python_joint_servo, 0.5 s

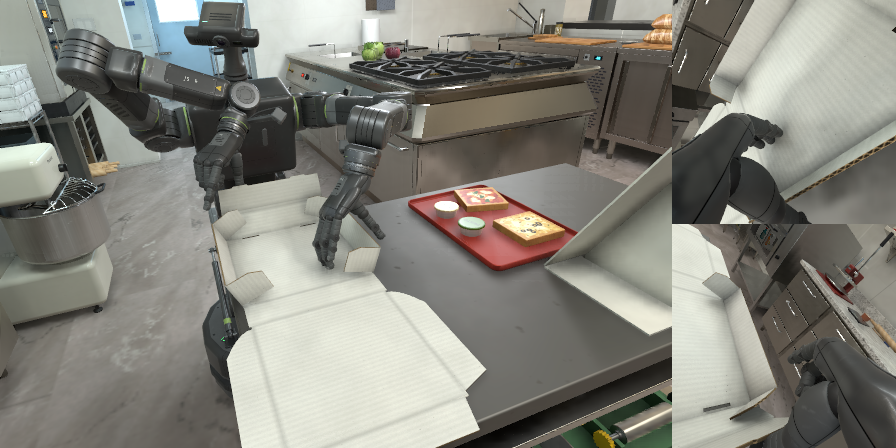R joints 144 19 -113 119 85 -99 131, 476 -110 939, 16 -14 -98, 74 -64 21, 68, tips 19 -8 123, 15 106 124, 6 44 74, -10 40 66, -22 39 60. L joints 110 21 -87 60 102 -70 -54, 677 94 878, 27 22 -94, -8 98 20, 96, tips 15 12 123, 21 -107 124, 4 -106 125, -12 -107 121, -28 -104 102. Torso joints 144. Base. Camera 1316 -152 1279, -84 28 -46, 35 94 -6
right.servo_j([2.519, 0.327, -1.965, 2.069, 1.480, -1.734, 2.281])
right.gripper.move(0.068)
right.move_thumb(0.019, -0.008, 0.123)
right.move_index(0.015, 0.106, 0.124)
right.move_middle(0.006, 0.044, 0.074)
right.move_ring(-0.010, 0.040, 0.066)
right.move_little(-0.022, 0.039, 0.060)
left.servo_j([1.912, 0.374, -1.526, 1.046, 1.785, -1.215, -0.951])
left.gripper.move(0.096)
left.move_thumb(0.015, 0.012, 0.123)
left.move_index(0.021, -0.107, 0.124)
left.move_middle(0.004, -0.106, 0.125)
left.move_ring(-0.012, -0.107, 0.121)
left.move_little(-0.028, -0.104, 0.102)
torso.move(0.144)
base.move(0.000, 0.000, 0.000)

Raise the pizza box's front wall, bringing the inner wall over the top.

right.servo_j([2.482, 0.383, -1.943, 1.966, 1.599, -1.738, 2.269])
right.move_thumb(0.020, -0.008, 0.123)
right.move_index(0.015, 0.105, 0.124)
right.move_little(-0.021, 0.039, 0.059)
left.servo_j([1.912, 0.359, -1.544, 1.041, 1.773, -1.228, -0.949])
left.move_index(0.028, -0.108, 0.123)
left.move_ring(-0.013, -0.107, 0.121)
left.move_little(-0.028, -0.104, 0.103)
